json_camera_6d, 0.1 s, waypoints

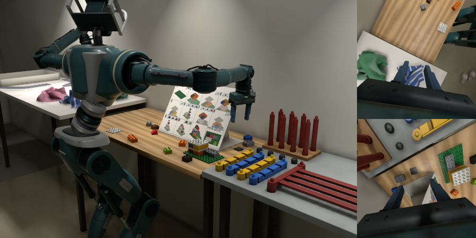R 271 -2 1555, -4 94 35, -87 13 -47, 67. L -506 -324 2084, 30 95 9, -54 24 -81, 40. Base. Camera 584, -1 -96 -28
{"right": {"position": [0.271, -0.002, 1.555], "rotation": [0.488, 0.325, -0.810, -0.872, 0.134, -0.472], "gripper": 0.067}, "left": {"position": [-0.506, -0.324, 2.084], "rotation": [0.789, -0.194, -0.583, -0.537, 0.243, -0.808], "gripper": 0.040}, "base": [0.000, 0.000, 0.000]}

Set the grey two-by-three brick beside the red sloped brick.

{"right": {"position": [0.313, -0.044, 1.584], "rotation": [0.395, 0.376, -0.838, -0.917, 0.111, -0.382], "gripper": 0.067}, "left": {"position": [-0.506, -0.324, 2.083], "rotation": [0.789, -0.194, -0.583, -0.537, 0.243, -0.808], "gripper": 0.040}, "base": [0.001, 0.000, 0.000]}
